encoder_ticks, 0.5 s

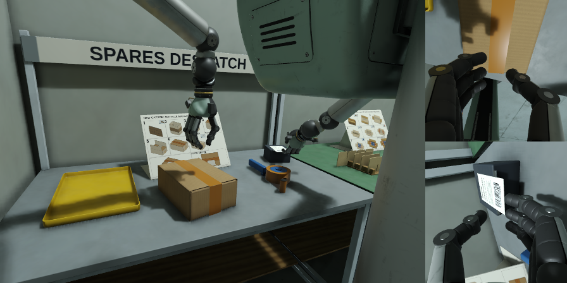R joints 59 66 -109 84 12 -36 -73, 633 -544 942, 78 -32 -55, -50 22 -84, 26, tips 0 -22 145, 23 21 147, 0 21 146, -23 21 147. L joints 103 10 -117 100 -64 8 -85, 484 16 1052, 1 -1 -100, 11 -99 1, 28, tips 0 24 145, 23 -22 147, 0 -22 147, -23 -22 147. Torso joints 905. Base. Camera -180 344 1247, 85 -47 -25, -47 -88 3
2723,2803,812,3004,2186,1634,1221,26,0,-22,145,23,21,147,0,21,146,-23,21,147,3214,2166,721,3183,1325,2134,1079,28,0,24,145,23,-22,147,0,-22,147,-23,-22,147,905,0,0,2048

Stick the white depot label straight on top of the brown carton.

2653,2657,766,2769,2351,1668,1243,26,0,-22,145,23,20,147,0,21,147,-23,20,147,3216,2166,722,3186,1323,2135,1081,28,0,24,144,23,-23,147,0,-23,147,-23,-23,147,903,0,0,2048
